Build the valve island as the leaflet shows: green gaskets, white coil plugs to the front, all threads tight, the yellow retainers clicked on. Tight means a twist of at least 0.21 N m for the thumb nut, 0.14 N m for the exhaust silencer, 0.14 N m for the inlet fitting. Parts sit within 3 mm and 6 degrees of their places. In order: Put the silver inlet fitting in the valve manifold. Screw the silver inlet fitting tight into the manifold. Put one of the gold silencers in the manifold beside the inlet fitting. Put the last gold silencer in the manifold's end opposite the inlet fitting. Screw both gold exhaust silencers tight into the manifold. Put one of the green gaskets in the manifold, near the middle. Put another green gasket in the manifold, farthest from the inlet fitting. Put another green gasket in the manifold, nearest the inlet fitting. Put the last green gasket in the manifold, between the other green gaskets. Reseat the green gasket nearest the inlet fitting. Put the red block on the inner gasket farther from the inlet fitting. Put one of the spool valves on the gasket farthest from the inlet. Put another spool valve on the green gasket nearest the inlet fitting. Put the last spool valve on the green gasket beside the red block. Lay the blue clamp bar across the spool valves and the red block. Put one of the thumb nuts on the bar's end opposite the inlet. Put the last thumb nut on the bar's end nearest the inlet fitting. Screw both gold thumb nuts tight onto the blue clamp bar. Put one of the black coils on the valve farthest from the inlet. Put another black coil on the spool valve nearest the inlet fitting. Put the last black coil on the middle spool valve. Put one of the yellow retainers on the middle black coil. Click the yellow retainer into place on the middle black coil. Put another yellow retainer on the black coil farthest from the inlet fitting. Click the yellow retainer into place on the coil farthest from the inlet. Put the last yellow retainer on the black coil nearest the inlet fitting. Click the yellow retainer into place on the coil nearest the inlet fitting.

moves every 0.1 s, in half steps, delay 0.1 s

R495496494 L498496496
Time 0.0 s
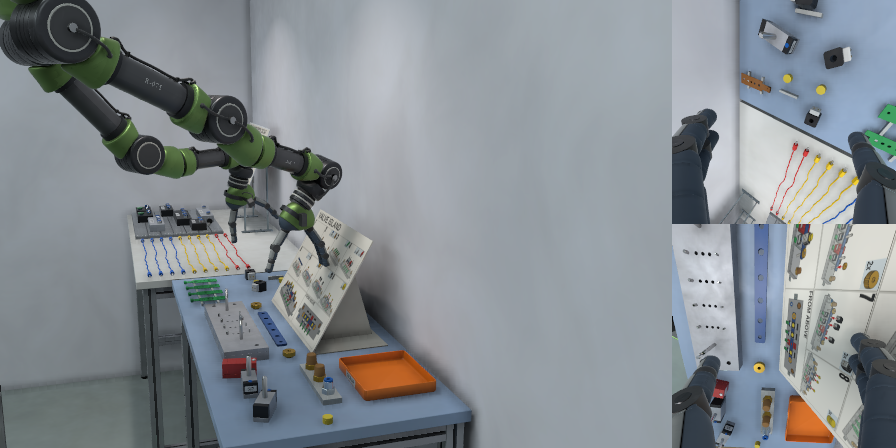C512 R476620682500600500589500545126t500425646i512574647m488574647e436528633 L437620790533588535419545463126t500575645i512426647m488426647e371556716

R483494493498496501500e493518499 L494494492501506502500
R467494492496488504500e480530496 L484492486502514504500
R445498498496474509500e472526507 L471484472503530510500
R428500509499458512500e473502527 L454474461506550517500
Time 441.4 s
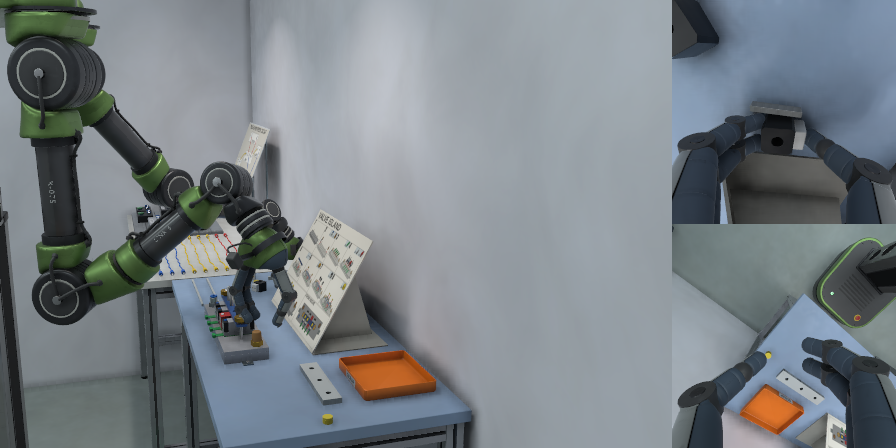C512 R469607546500600500412500547035t500474646i512526646m488526647e382599556 L467661764505599487594499535036t500526645i512473647m488473646e392576706

L496474497
L496450497
L499430498
L500416500
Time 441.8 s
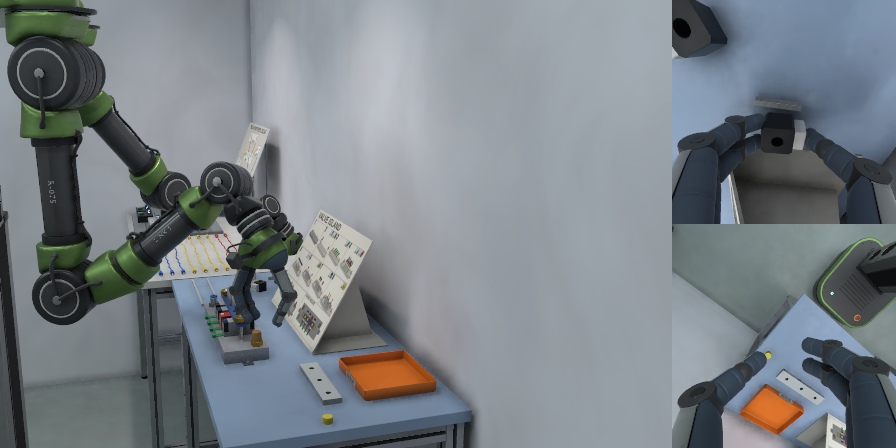C512 R469607546500600500412500547035t500474646i512526646m488526647e382599556 L467654764506599487594499535036t500526645i512474647m488474646e390579704

L499416498
L499432498
L499452498
L498474496
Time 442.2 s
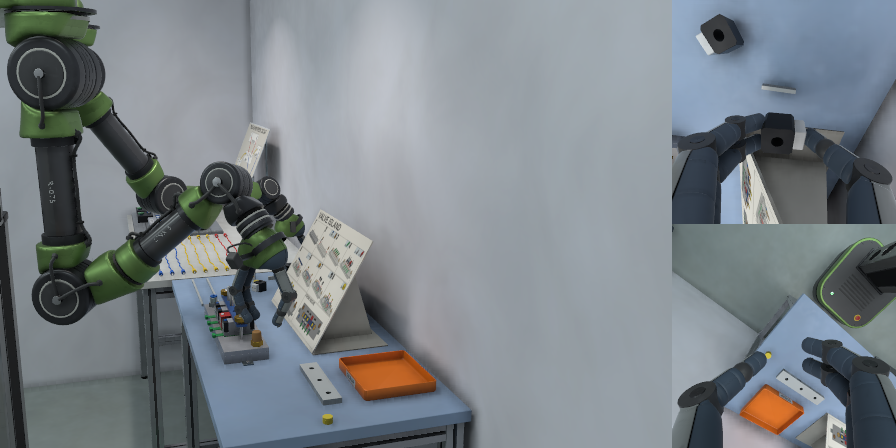C512 R469607546500600500412500547035t500474646i512526646m488526647e382599556 L467642764506599488594499535036t500526645i512474647m488474646e388580702

hold
hold
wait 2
R499490498e502492499 L497490499e504488503
R499476498e502478499 L497476499e504474503
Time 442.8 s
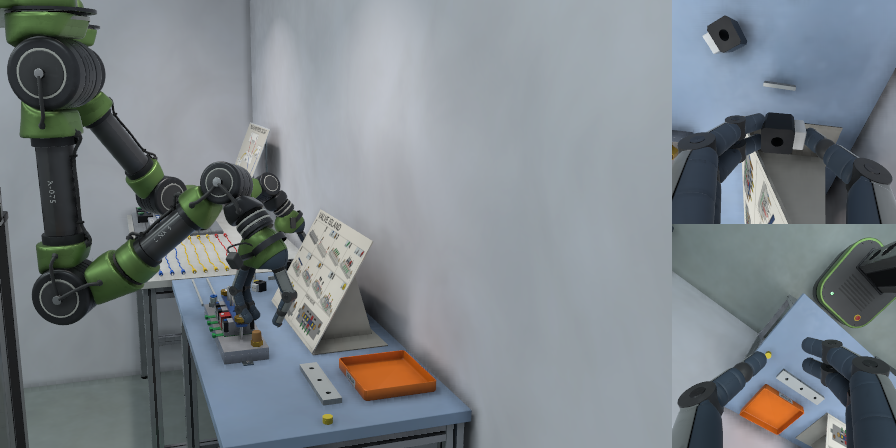C512 R469607546500600500412500547035t500474646i512526646m488526647e382599556 L467641764505599487594499535036t500526645i512474647m488474646e388580702

R499458498e503460501 L497456499e504458503
R496444497e504450500 L499442498e503448501
R496436497e509446500 L499432498e503444501
R497436499e509446500 L499434498e503444501
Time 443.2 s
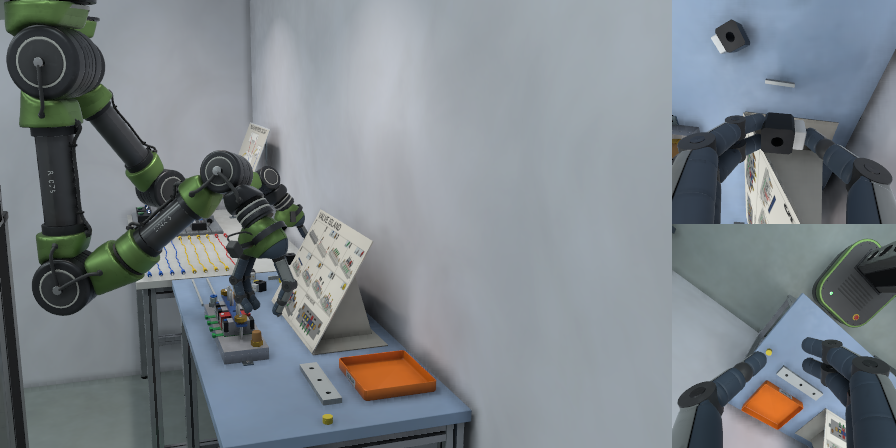C512 R469599546500600500412500547035t500474646i512526646m488526647e382591556 L467634764505599487594499535036t500526645i512474647m488474646e388573702

R499442498e507448501 L499438498e503444501
R499448498e503448501 L499446498e503446501
R499450498e502448499 L499446498e503446501
R499448498e502448499 L497448499e503446501
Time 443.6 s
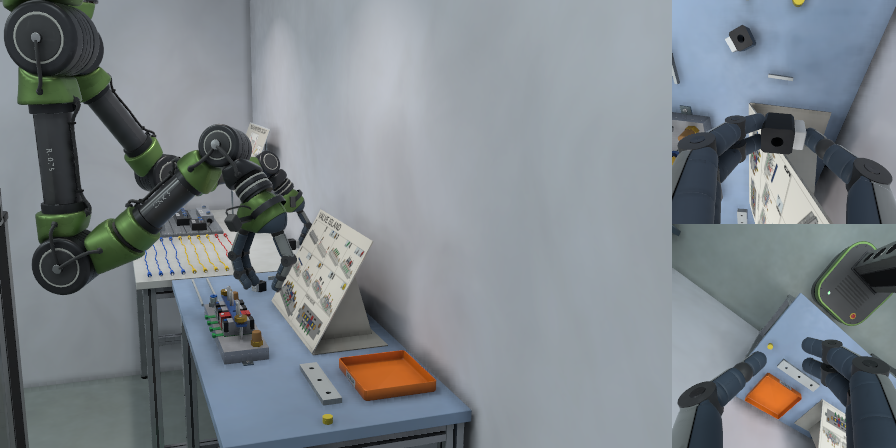C512 R469589546500600500412500547035t500474646i512526646m488526647e383582556 L467624764505599487594499535036t500526645i512474647m488474646e388563702

R496450497e500448500 L497448499e503446501
R496460497e493448499 L497460499e504446503
Re493466499 L499476498e504462503
R499492498
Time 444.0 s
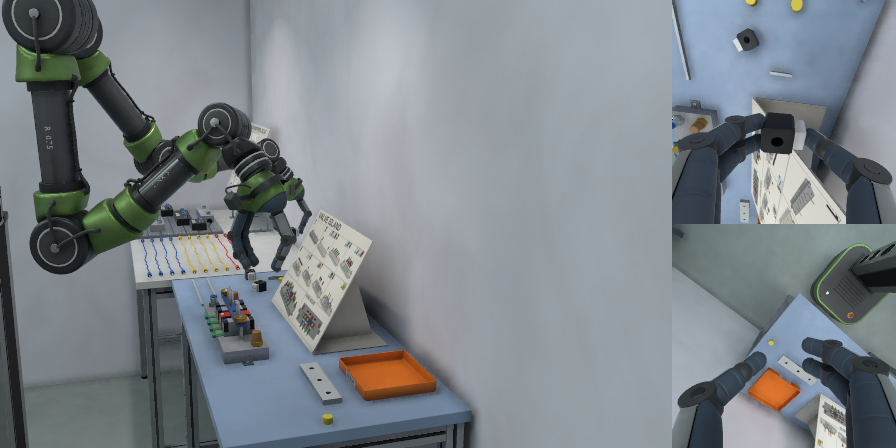C512 R469581546500600500412500547035t500474646i512526646m488526647e382573556 L467616765505599487594499535036t500526645i512474647m488474646e388555702

hold
hold
hold
hold
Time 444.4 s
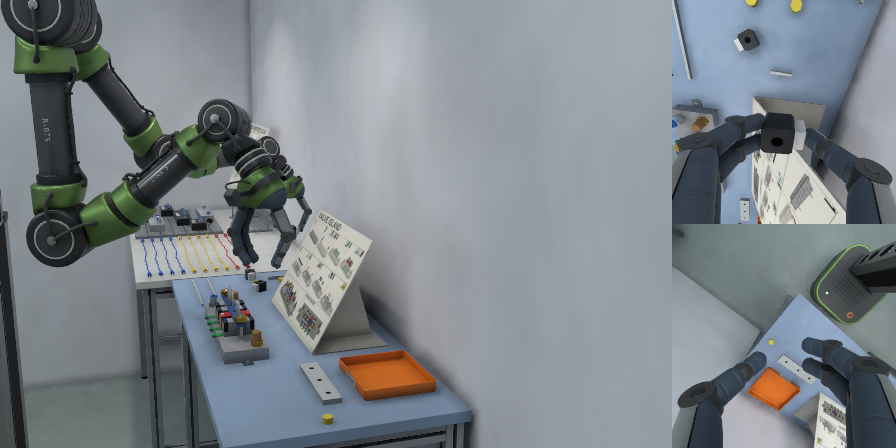C512 R469581546500600500412500547035t500474646i512526646m488526647e382573556 L467615765505599487594499535036t500526645i512474647m488474646e388554702

L496496497
B500505500
B500515500
B500527500
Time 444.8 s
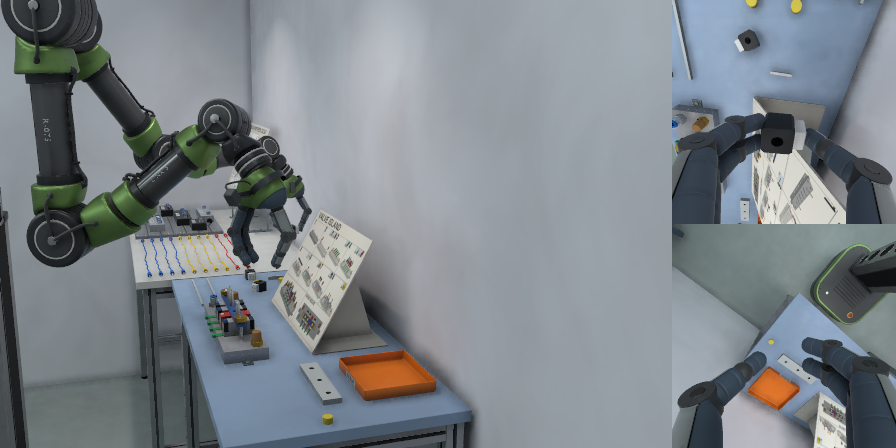C512 R469581547500600501412499547035t500474646i512526646m488526647e381573558 L466615766505599488594499535036t500526645i512474647m488474646e388554704

B500538500
B499547500
B499554500
B499558500
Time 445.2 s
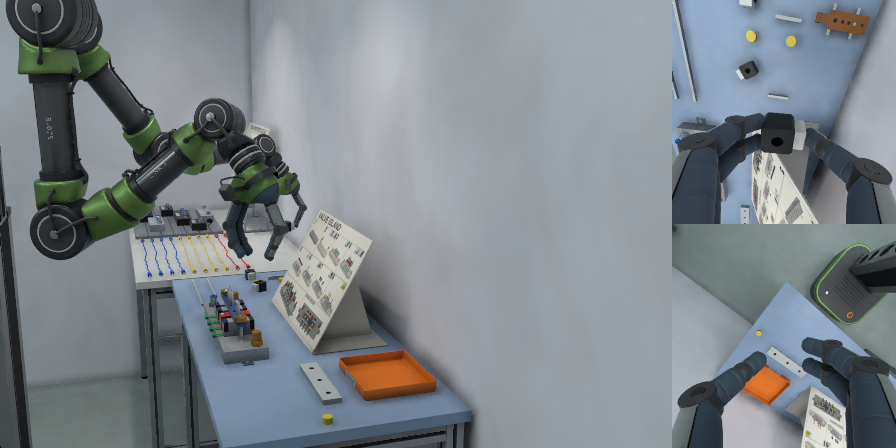C512 R463581566500600500412500547035t500474646i512526646m488526647e375573575 L461615784505599487594499535036t500526645i512474647m488474646e382554722

B500561500
B500560499
B500558499
B499553500
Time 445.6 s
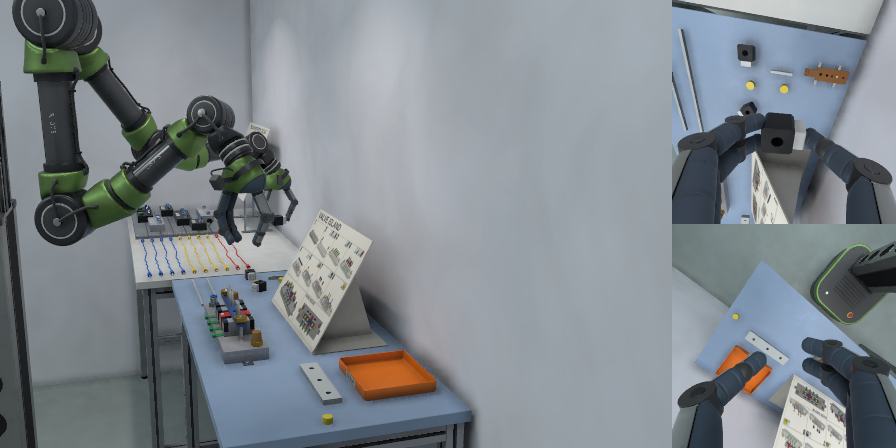C512 R455581590500600500412500547035t500474646i512526646m488526647e368573599 L453615808505599487594499535036t500526645i512474647m488474646e375554745

B499546500
B499536500
B500526500
B500514500
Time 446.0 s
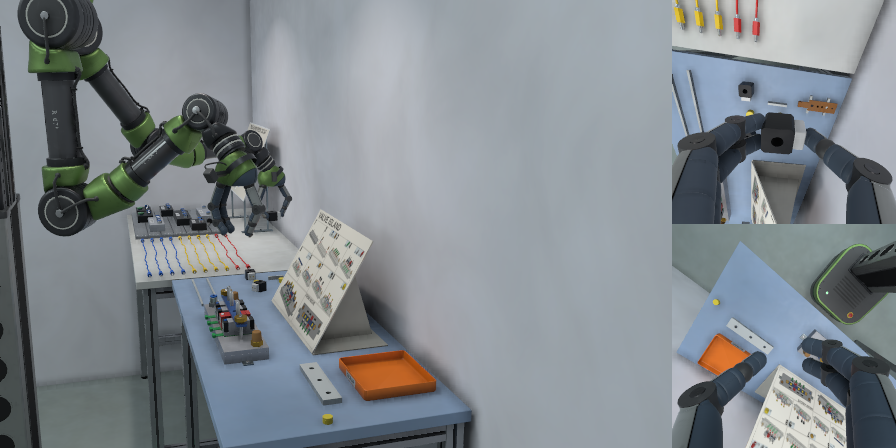C512 R450580606500600500412500547035t500474646i512526646m488526647e363573614 L448616824506599487594499535036t500526645i512474647m488474646e369555760

hold
hold
hold
hold
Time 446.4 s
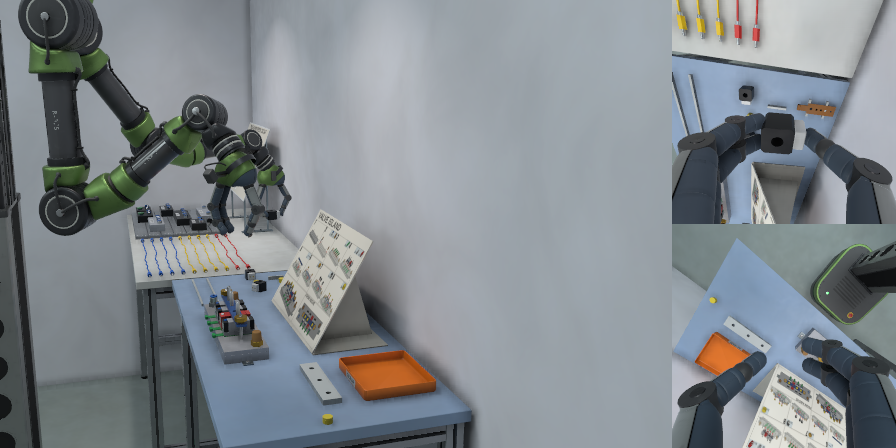C512 R450581605500600500412500547035t500474646i512526646m488526647e362573615 L449615823505599488594499535036t500526645i512474647m488474646e369555761

hold
hold
hold
hold
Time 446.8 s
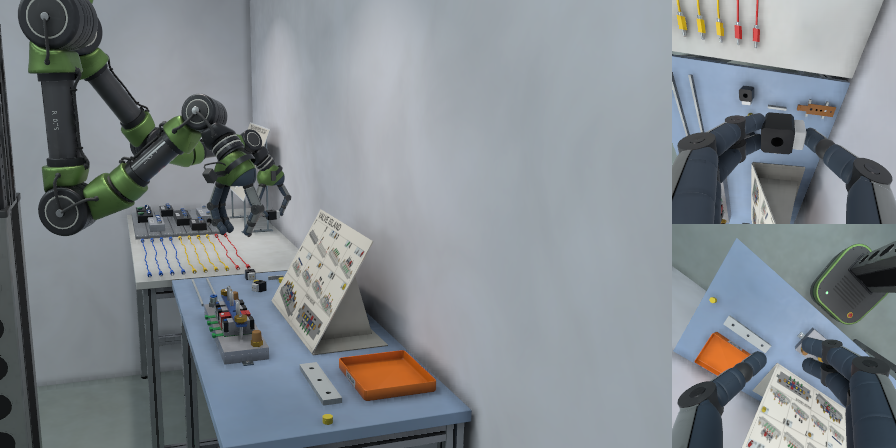C512 R450581606500600500412500547035t500474646i512526646m488526647e362573615 L448615824505599487594499535036t500526645i512474647m488474646e369554762

Lt500485496m500513496
hold
hold
hold
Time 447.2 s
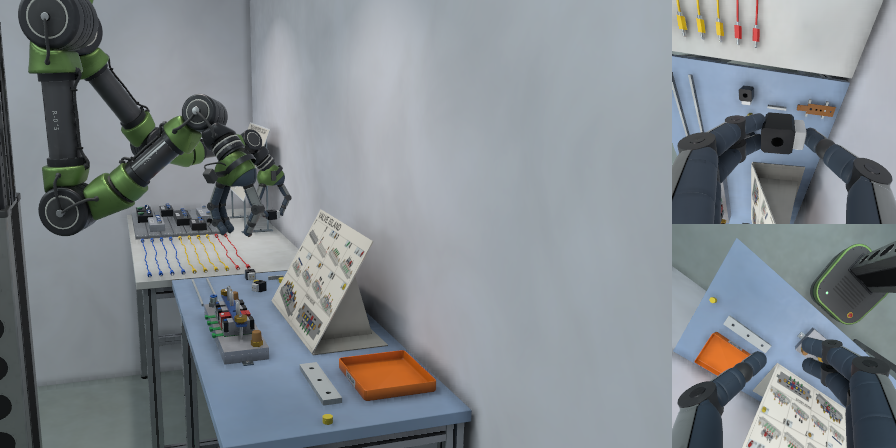C512 R450581606500600500412500547035t500474646i512526646m488526647e362573615 L448615824505599487594499535036t500526645i512474646m488474646e369554762

L497498486502506499500
L497498468502514499500
L497498436504528498500
L497496408505542497500
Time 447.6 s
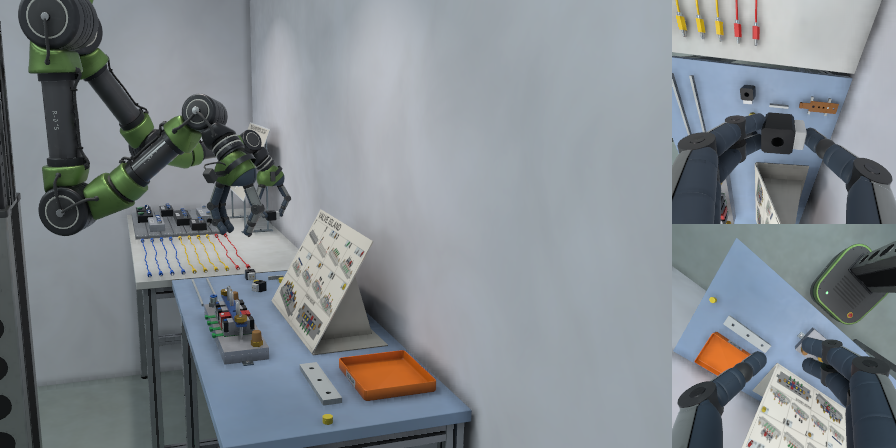C512 R450581606500600500412500547035t500474646i512526646m488526647e362573615 L448615820505599488596499528036t500526645i512474646m488474646e368557759

L495498373507558496500
L494498349508570498500
L493498334508576498500
L493498329506580499500
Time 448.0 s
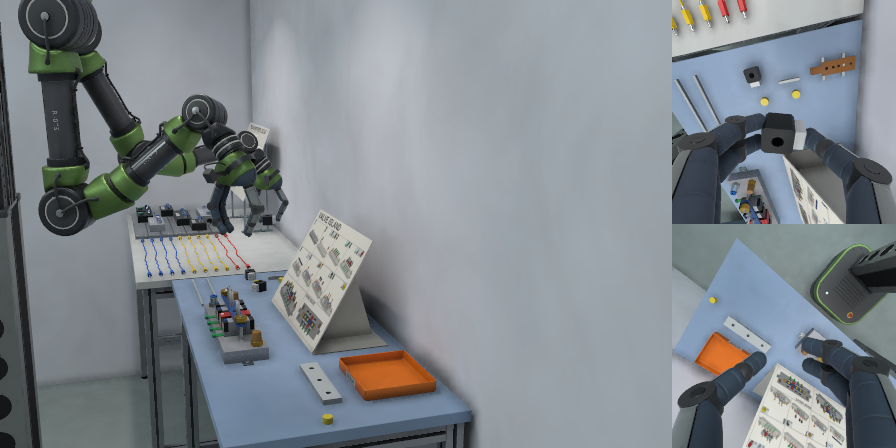C512 R450581606500600500412500547035t500474646i512526646m488526647e362573615 L447615796502600492599497490036t500526645i512474646m488474646e362564746

L493498329506580499500
L494498331504580500500
L494498331504580500500
L495498328504580503500
